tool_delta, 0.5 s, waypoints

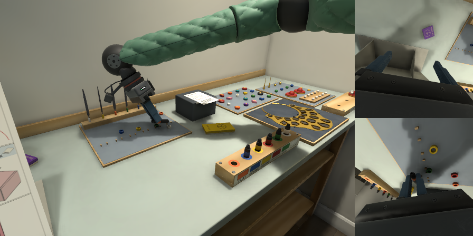R -70 292 587, 50 86 -10, -46 36 81, 13. L -427 112 335, 0 100 0, 81 0 58, 110. Base. Camera 349, 0 45 90, 100 1 0

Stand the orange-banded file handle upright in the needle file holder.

R476390531516536444490 L500500500500500500500
